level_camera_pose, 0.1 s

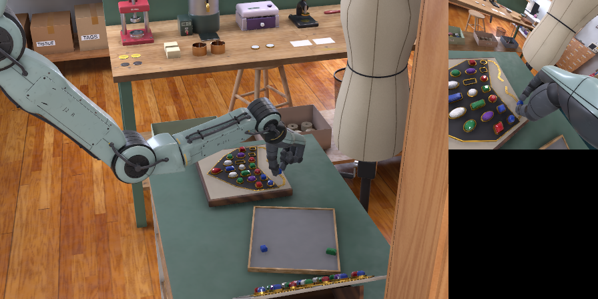R 127 925 1517, -8 99 9, 69 -1 73, 3, tips 19 41 149, 21 72 150, 8 53 84, -13 49 75. Camera 993, -1 49 87, 100 3 0
R532731629492599509569499573003t500500500i500500500m500500500r500500500

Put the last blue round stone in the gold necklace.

R527731643492599509569499573000t500502499i500498499
